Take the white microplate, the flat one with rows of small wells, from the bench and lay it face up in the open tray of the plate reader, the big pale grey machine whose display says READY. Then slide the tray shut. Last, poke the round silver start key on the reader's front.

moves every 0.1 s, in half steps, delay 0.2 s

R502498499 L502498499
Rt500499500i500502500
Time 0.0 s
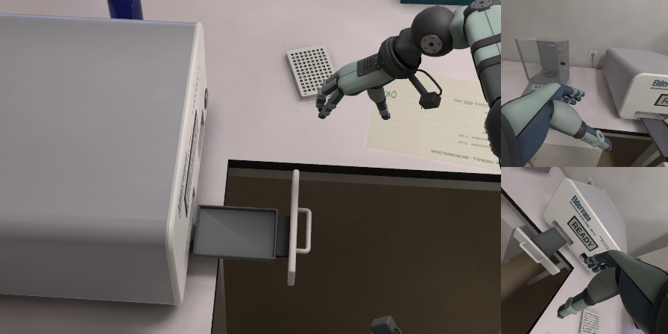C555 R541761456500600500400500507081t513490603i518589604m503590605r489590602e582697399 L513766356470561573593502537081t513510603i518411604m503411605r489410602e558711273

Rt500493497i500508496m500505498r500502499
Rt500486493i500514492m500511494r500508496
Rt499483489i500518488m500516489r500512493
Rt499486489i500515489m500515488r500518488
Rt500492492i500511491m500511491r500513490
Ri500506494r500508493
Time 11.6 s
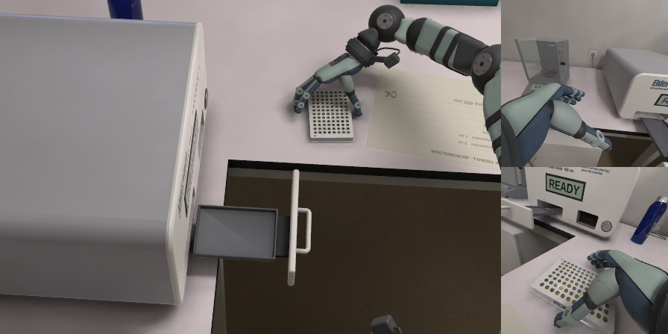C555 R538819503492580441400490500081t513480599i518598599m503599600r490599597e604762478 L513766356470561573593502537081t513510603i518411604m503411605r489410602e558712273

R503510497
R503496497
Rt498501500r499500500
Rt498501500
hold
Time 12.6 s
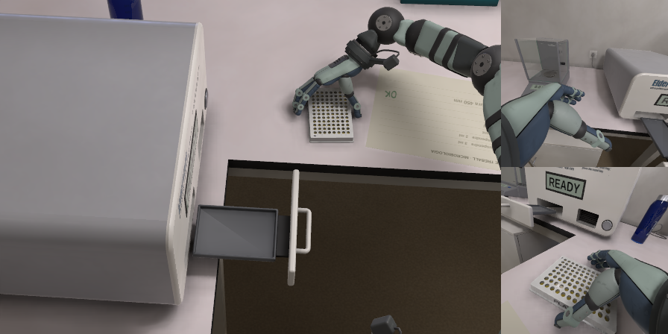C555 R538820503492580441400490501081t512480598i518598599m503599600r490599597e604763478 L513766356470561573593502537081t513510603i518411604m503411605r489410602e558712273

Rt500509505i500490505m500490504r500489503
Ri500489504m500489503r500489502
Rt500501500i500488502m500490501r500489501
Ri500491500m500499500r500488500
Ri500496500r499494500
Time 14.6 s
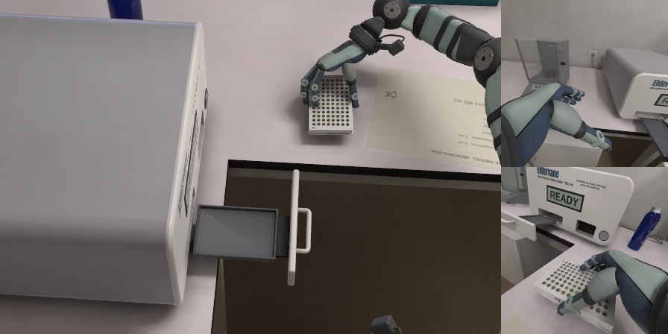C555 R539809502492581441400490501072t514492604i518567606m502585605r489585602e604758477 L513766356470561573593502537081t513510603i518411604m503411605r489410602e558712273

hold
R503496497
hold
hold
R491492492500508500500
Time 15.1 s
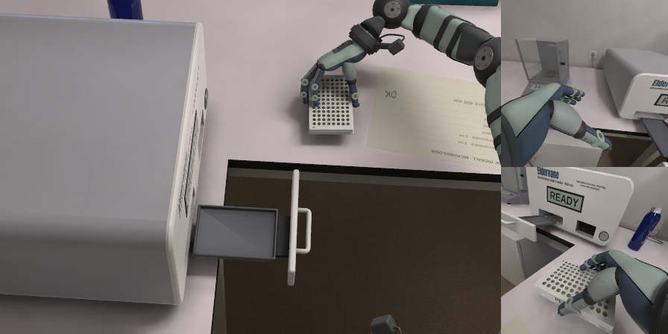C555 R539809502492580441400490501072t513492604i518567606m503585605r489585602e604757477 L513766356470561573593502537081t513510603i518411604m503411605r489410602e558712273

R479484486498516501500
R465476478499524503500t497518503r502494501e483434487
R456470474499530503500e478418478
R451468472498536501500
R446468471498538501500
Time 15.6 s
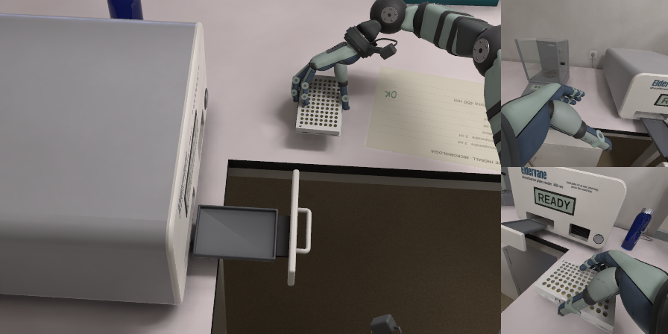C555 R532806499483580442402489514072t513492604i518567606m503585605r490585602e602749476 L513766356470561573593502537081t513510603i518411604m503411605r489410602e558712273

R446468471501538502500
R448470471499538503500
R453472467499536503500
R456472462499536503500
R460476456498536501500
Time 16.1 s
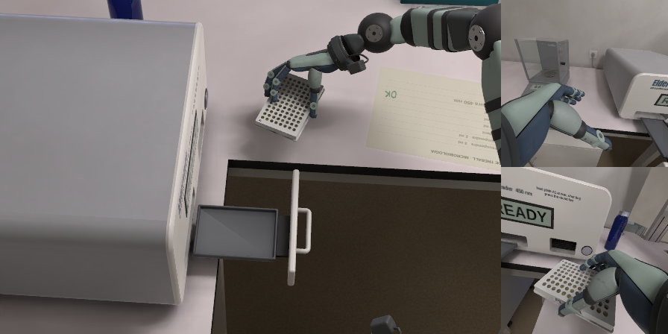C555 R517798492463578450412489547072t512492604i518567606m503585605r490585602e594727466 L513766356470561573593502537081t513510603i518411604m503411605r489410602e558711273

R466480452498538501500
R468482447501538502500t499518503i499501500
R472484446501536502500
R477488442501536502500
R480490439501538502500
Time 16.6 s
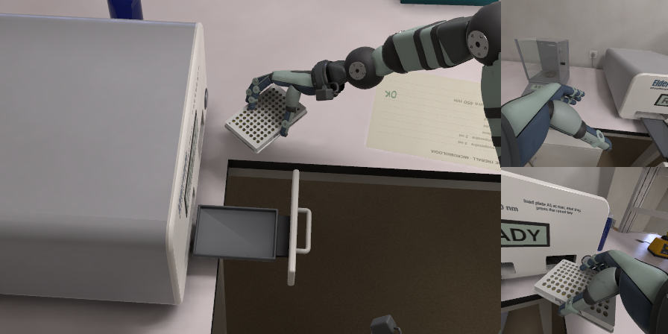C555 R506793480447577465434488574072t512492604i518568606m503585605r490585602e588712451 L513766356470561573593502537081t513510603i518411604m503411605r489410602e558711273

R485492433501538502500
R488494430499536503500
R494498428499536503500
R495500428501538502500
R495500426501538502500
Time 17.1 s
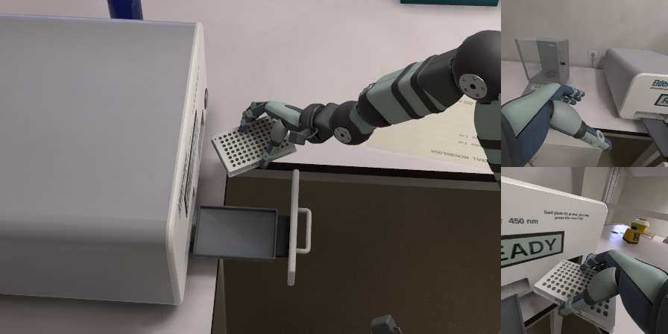C555 R501791463437576484463488592072t512492604i518568605m503585605r490585602e578703428 L513766356470561573593502537081t513510603i518411604m503411605r489410602e558711273

R495500426501538504500t500517503i499500500m501486500
R497500434501536504500e474524393
R498500442501532504500e487518433
R498500456499524503500e491512465
R499500471499516503500e494508481
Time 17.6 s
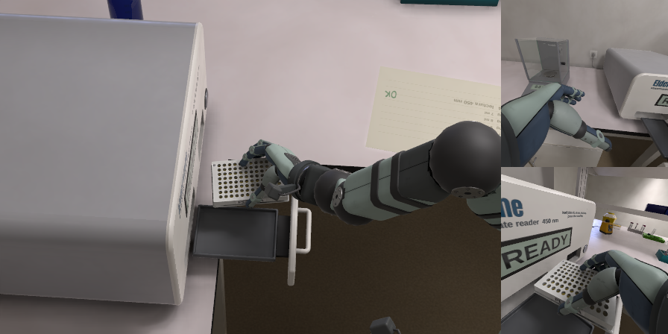C555 R499792444433574507495487599072t513492604i518568605m503585605r490585602e567706394 L513766355470561573593502537081t513510603i518411604m503411605r489410602e558711273

R500498487e496506493
R503498497500502500500e497502499
R502498499t498516503r500494501
hold
R501500497
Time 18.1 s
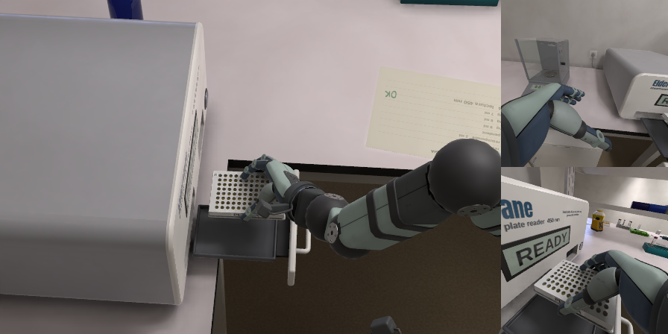C555 R499792439434574513505487599072t513492604i518568605m503585605r490585602e566707389 L513766356470561573593502537081t513510603i518411604m503411605r489410602e558711273

R493510485499500504500e484512503
R484524471501500510500e470524504
R479536463502502512500e456538506
R479542461502502512500e450546508
R485542473501500508500e454542515
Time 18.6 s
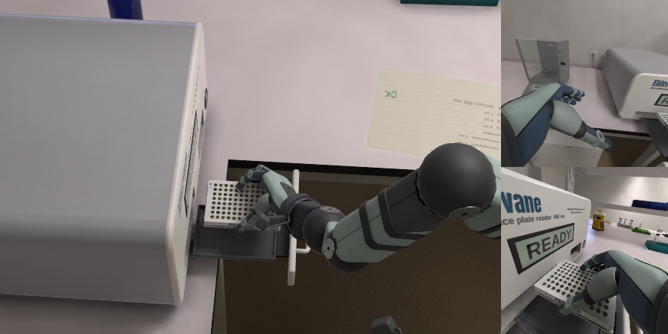C555 R497795435430570513506487599073t513491604i517568605m503585605r489584602e563710389 L513766356470561573593502537081t513510603i518411604m503411605r489410602e558711273

R495536491e463534523
R500522500t497516503m502486500r501494501e476522523
R505512503e485514518
R506504500e493506511
R508502499499500498500
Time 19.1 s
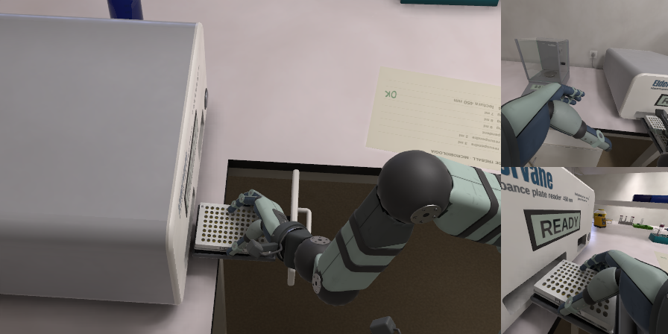C555 R493805430427567514507487599073t513491604i517568605m503585605r490584602e553719393 L513766356470561573593502537081t513510603i518411604m503411605r489410602e558711273

R506502500500500494500
R502502499499500492500
R500502500499500492500
R500504500500500494500
hold
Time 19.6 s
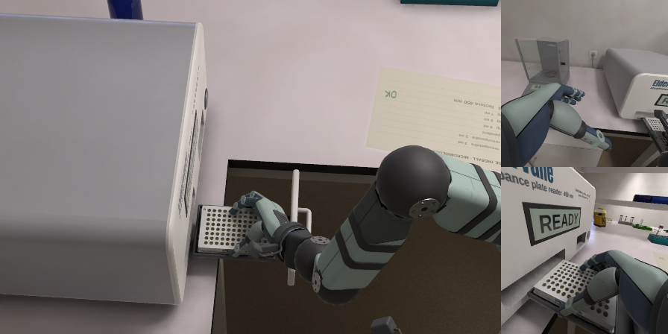C555 R494806430430570514506487599073t512491604i517567605m503585606r490584602e552719395 L513766356470561573593502537081t513510603i518411604m503411605r489410602e558711273

hold
Rt500512503m501490500r500495501
Rt500504501m500497500r500498500
Rt499500500m500501500r500501500
Rt499500500i500501500
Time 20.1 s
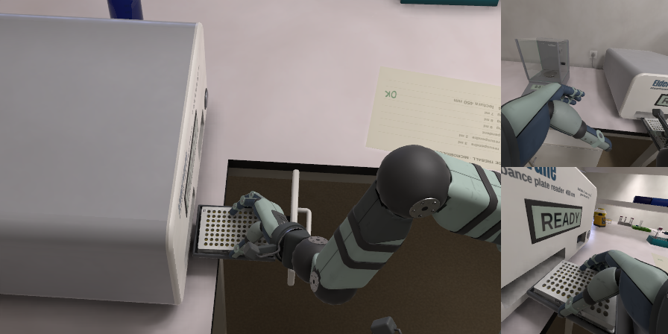C555 R494806430432572514506486599074t512490603i517567605m503585605r491585602e552719395 L513766356470561573593502537081t513510603i518411604m503411605r489410602e558711273

Rt499500500i500502500m500501500r500501500
Rt500499500m500501500r500501500
Rt500497499i500504500m500503500r499502500
Rt499492496i500509500m500506498r499507499
Rt499489493i500515500m500509496r499509497
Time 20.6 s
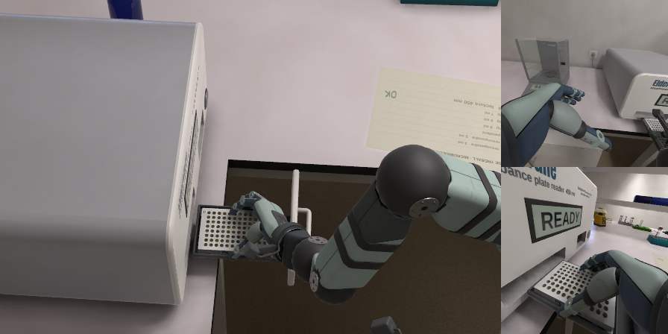C555 R494806430432572514506487599077t513489603i517569605m503587605r491587602e552719395 L513766356470561573593502537081t513510603i518411604m503411605r489410602e558711273

Rt500493495i500515499r499509497
Rt501498498i500513497m500503498r499505498
Rt503502501i500509496m501500500r499500500
Rt500503502m500498501r500498501
Rt497504502r500497501
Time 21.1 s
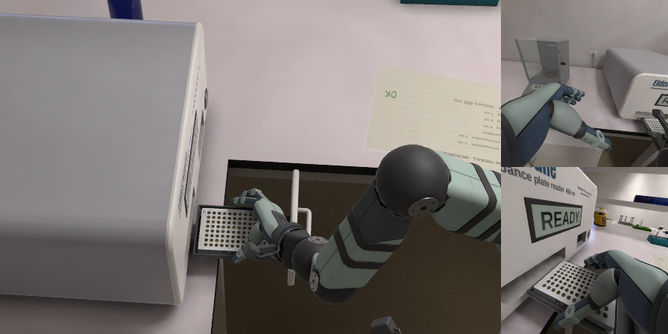C555 R494807430432572514506487599081t513479597i517589604m503596602r490597599e552719395 L513766356470561573593502537081t513510603i518411604m503411605r489410602e558711273

Rt499503502m500499501
Rt501503501r500499500
Rt501502501
hold
R503496501
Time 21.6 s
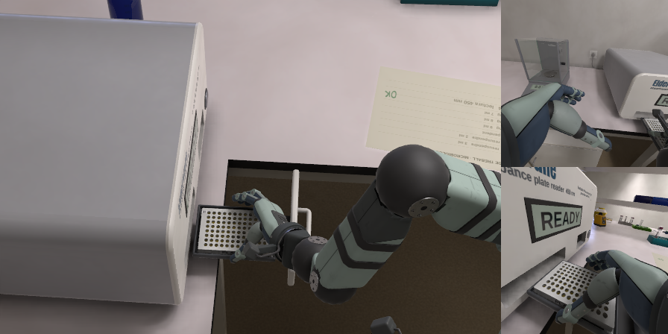C555 R494806430432572514506487599081t513485601i517593602m503594603r490594600e552719395 L513766356470561573593502537081t513510603i518411604m503411605r489410602e558711273

R503480501
R507462502500502500500
R524448509499506498500
R544442517499512498500
R564450530501520497500
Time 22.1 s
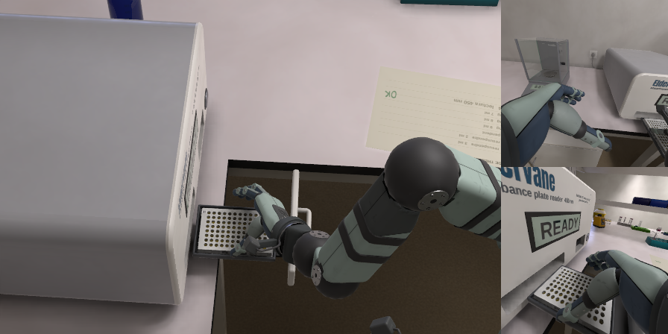C555 R495801431432572515507487599081t512485601i517593602m503594603r490594600e555716396 L513766356470561573593502537081t513510603i518411604m503411605r489410602e558711273

R579464537501526497500t500501501m500498501r500499501
R586478539501528497500t500505502i500496502m500494502r500496502
R588490539501526497500t500508503i500493503m500491502r500492502
R582502539503526497500t500510502i500491503m500490501r500490501
R569512532501522497500t500509502i500491502m500490500r500490501
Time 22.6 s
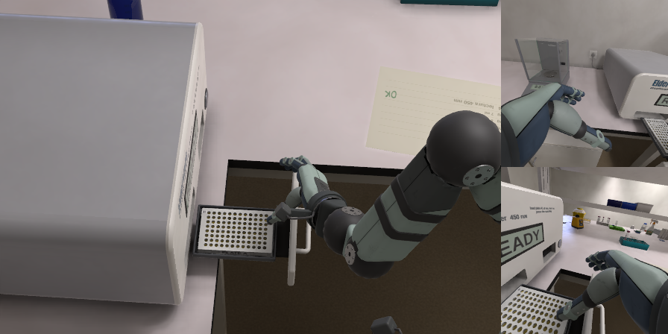C555 R514791440438573528527486595081t512488602i517591603m503590604r490592601e566705398 L513766356470561573593502537081t513510603i518411604m503411605r489410602e558711273

R554514523501516497500i500492501m500489500r500490500
R538510515501512497500i500492500m500489500r500489500
R520506508i500491500m500489500r500489500
Rt500503500i500490500m500489500r500489500
Rt500506499i500489500m500489500r500489500
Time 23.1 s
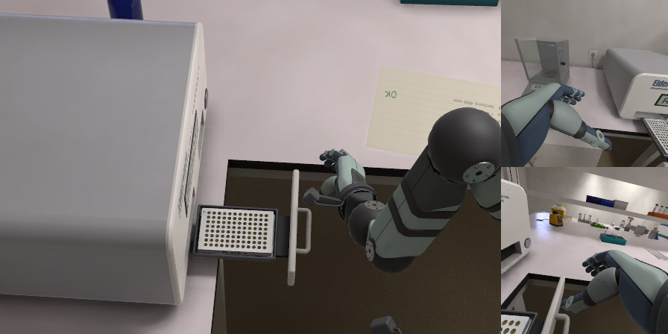C555 R529794447445574538542484590065t513498605i517577605m504573605r490575602e567705399 L513766356470561573593502537081t513510603i518411604m503411605r489410602e558711273

R502498499t500509499i500489500m500493500r500490500
Rt500510500i500489500m500495500r500495500
Rt500511500i500495500m500496500r500496500
Rt500511500i500496500
Rt500501500i500499500m500499500
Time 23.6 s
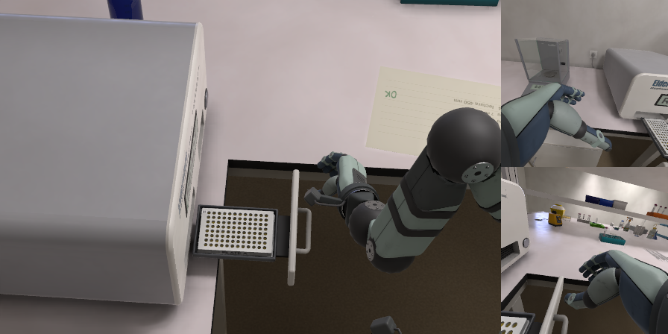C555 R529794447445574539542484590040t513509604i517561605m504561605r490561602e566705399 L513766356470561573593502537081t513510603i518411604m503411605r489410602e558711273

Rt500504500i500495500m500498500
Rt500500501i501500500m499500500
Rt500504500
Rt501505500i500503500m500501500
Rt517512499i500510501m500507502r500502500
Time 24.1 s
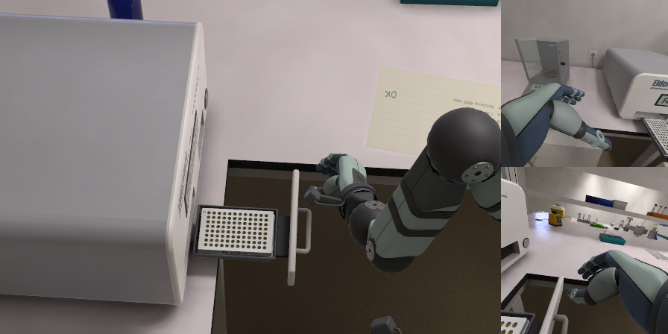C555 R529794447445574539542484590030t513516605i518558605m503558605r490559602e566705399 L513766356470561573593502537081t513510603i518411604m503411605r489410602e558711273

Rt537527491i502534496m500522504r499513501
Rt542541478i504552483m500548496r498534499
Rt525550465i504547477m501557482r497547490
Rt502545465i502525484m501541482r497542483
Rt490530476i501510492m501519488r498525485
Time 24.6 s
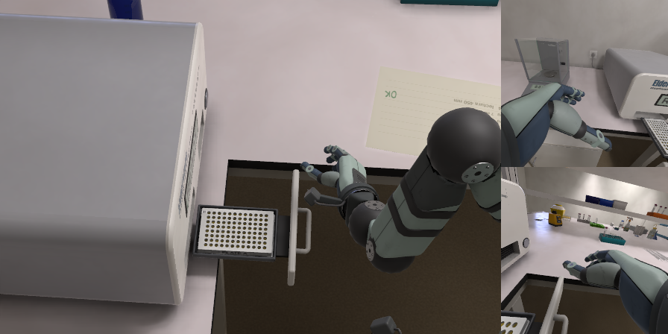C555 R529794447445574539542484590037t555548592i520601597m503594607r488583603e566705399 L513766356470561573593502537081t513510603i518411604m503411605r489410602e558711273

Rt493513489i500504496m500508493
Rt496500502i496490509m500494504
Rt496486510i492463522m499454515r501476513
Rt487474512i493437522m500421496r504434506
Rt477464505i497435510m502426468r506422474
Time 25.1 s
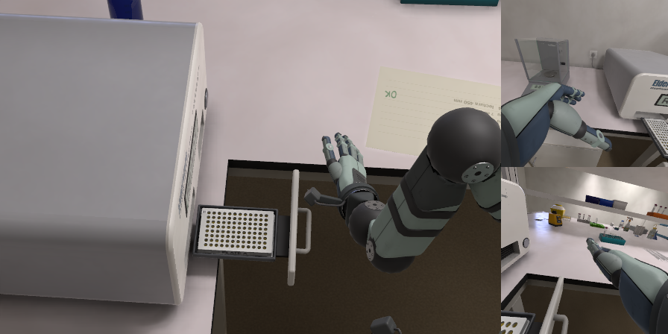C555 R529794447445574539542484590020t551583565i520613590m504620594r486616588e566705399 L513766356470561573593502537081t513510603i518411604m503411605r489410602e558711273

Rt473465495i500457500m503459462r504447457
Rt481476495r502482464
Rt491489496i500497499m500498493
Rt497497498i500499500m500499495r500500495
R502504499t497498498i500498499m500500496
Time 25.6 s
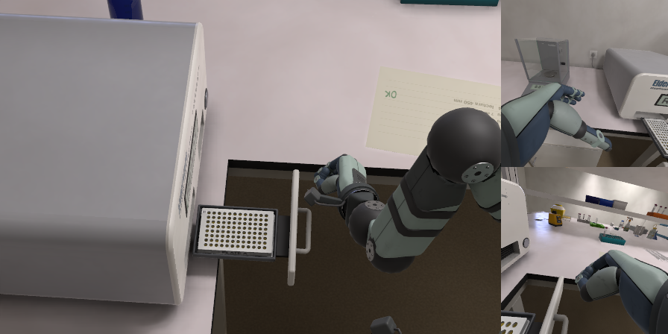C555 R529794447445574539542484590000t521540570i514543605m505536567r491534558e566705399 L513766356470561573593502537081t513510603i518411604m503411605r489410602e558711273

R496522501m500500497
R488540502
R480550502i500498500
R473546502
R465526503
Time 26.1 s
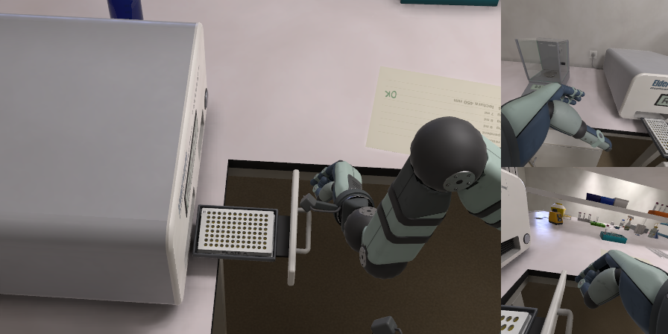C555 R527800448445574539542484590000t517537568i514540604m505536563r491534556e561709398 L513766356470561573593502537081t513510603i518411604m503411605r489410602e558711273

R455508504499496503500i500501500
R441502505501488508500i500501500
R427502507502480512500i500499500
R418502508500478513500i500501500
R417502510500478513500i500499500
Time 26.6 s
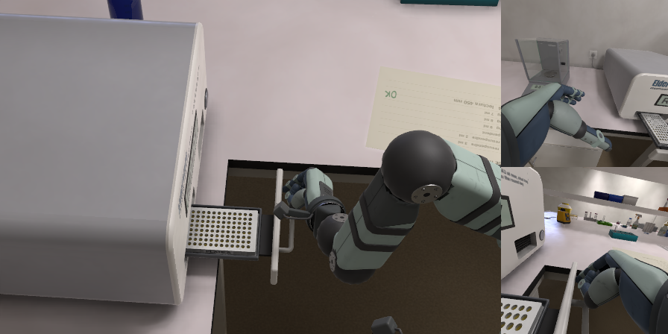C555 R514805449441572536537485592000t517537568i515540604m505536563r491534556e554716399 L513766356469561573593502537081t513510603i518411604m503411605r489410602e558711273

R417502510500476513500i500499500
R421500509500478513500
R431498508501482510500i500501500
R443498506501488508500i500501500
R457498504i500501500
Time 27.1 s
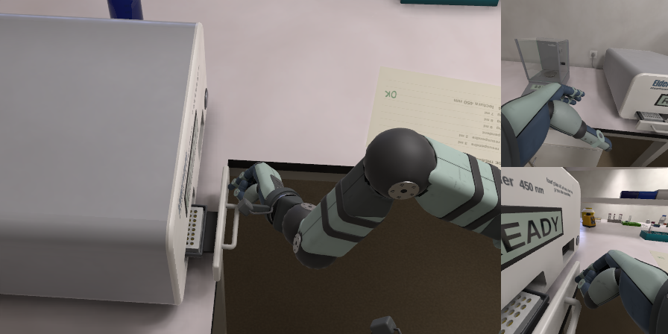C555 R491806450427565522519488597000t517537568i514540605m505536563r491534556e549721404 L513766356470561573593502537081t513510603i518411604m503411605r489410602e558711273

R471498501501498502500
R484500501i500501500
R489498499
R494498500i500501500
R493498498i499503501
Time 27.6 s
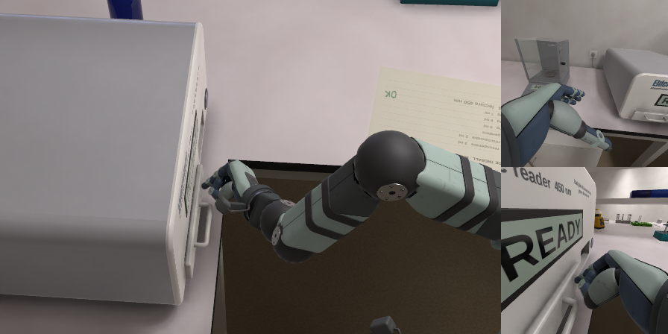C555 R481806451425563520516488598000t517537568i515538604m505536563r491534556e547725405 L513766356470561573593502537081t513510603i518411604m503411605r489410602e558711273

hold
R493498498i499505502
Ri500503501
Ri499503501
R497498503i499503501
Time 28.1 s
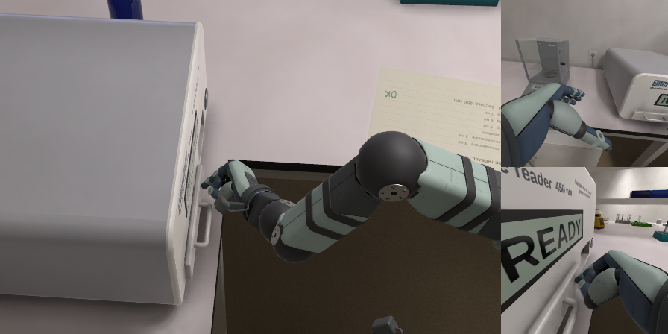C555 R481806451425563520516488598000t517537568i515539604m505536563r491534556e547725405 L513766356469561573593502537081t513510603i518411604m503411605r489410602e557711273

R512496511
R529492524i499504501
R545492542i500501500
R548490562i500499500
R535492581501500502500i500501500
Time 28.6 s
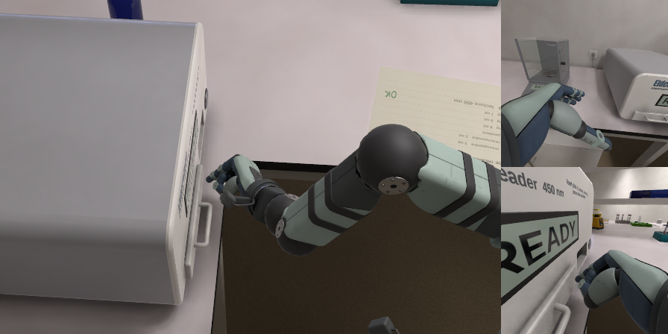C555 R484805455424563519515488598000t517537568i514541605m505536563r491534555e548724407 L512766356470561573593502537081t513510603i518411604m503411605r489410602e557711273

R520498592503502501500i500501500
R510502596
R508502594i500499500
R504500591i500498500
R499502587i500499500
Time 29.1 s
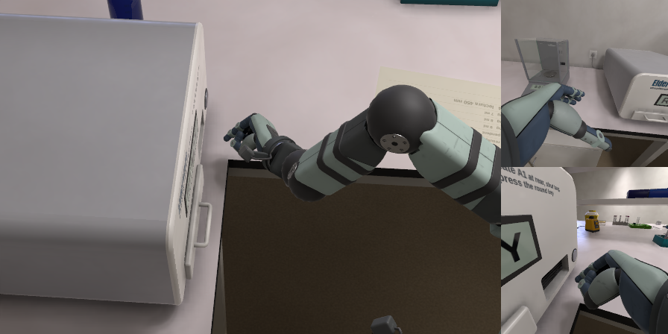C555 R491804478424562521516487598000t517537568i515540604m505536563r491534555e552722422 L513766356470561573593502537081t513510603i518411604m503411605r489410602e558711273

R489504575502500499500i500501500
R480506561i500501500
R478504543
R483502526
R493500511501500502500
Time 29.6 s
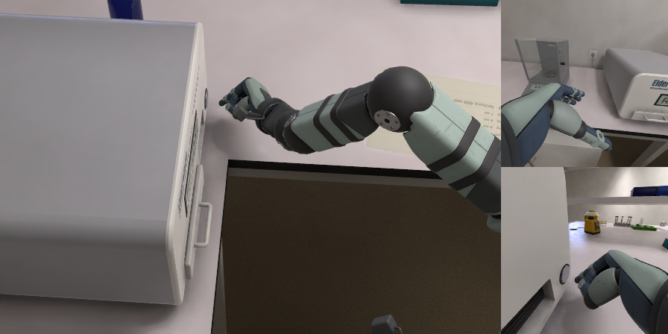C555 R487806499425562522516486598000t517537568i515538604m505536563r491534555e554727435 L513766356470561573593502537081t513510603i518411604m503411605r489410602e558711273

Ri500501501
hold
hold
R499498496i499502501
R495498497
